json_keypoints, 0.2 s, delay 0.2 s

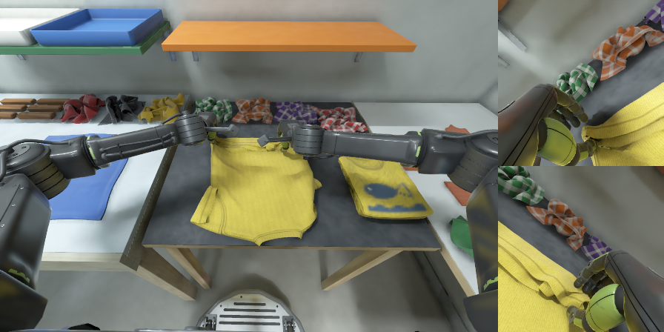R 597 -104 23, 30 2 -95, 95 7 30, 26, tips 15 26 124, 21 67 125, 4 68 125, -12 68 122, -27 70 109. L 625 136 30, 32 1 -95, -95 -1 -32, 26, tips 15 -26 125, 21 -67 125, 4 -67 126, -12 -68 121, -28 -70 109. Base. Camera 101 1 472, 66 1 -75, 2 -100 0
{"right": {"points": [560.3, -106.6, 137.4, 574.4, -105.3, 16.0, 618.6, -102.3, 30.1], "thumb": [15.1, 26.1, 124.2], "index": [21.2, 67.4, 125.3], "middle": [4.2, 67.8, 125.2], "ring": [-12.1, 68.2, 122.0], "little": [-27.4, 69.9, 109.2]}, "left": {"points": [587.1, 134.4, 144.0, 603.4, 135.8, 23.0, 646.7, 136.4, 37.4], "thumb": [15.3, -26.4, 124.6], "index": [20.9, -66.8, 125.3], "middle": [4.2, -67.5, 125.7], "ring": [-12.3, -67.8, 121.4], "little": [-27.8, -69.8, 108.9]}, "base": [0.0, 0.0, 0.000]}

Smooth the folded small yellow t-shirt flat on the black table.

{"right": {"points": [560.4, -106.7, 137.2, 574.4, -105.4, 15.7, 618.9, -102.4, 29.9], "thumb": [15.3, 26.4, 124.3], "index": [21.1, 67.5, 125.6], "middle": [3.7, 67.7, 125.2], "ring": [-12.1, 68.3, 122.0], "little": [-27.3, 69.7, 109.2]}, "left": {"points": [584.6, 133.4, 137.3, 599.8, 134.8, 16.1, 643.1, 135.4, 30.0], "thumb": [15.4, -26.0, 124.4], "index": [20.9, -66.6, 124.8], "middle": [4.2, -67.4, 125.7], "little": [-27.7, -69.7, 108.9]}, "base": [-0.2, -0.2, 0.000]}
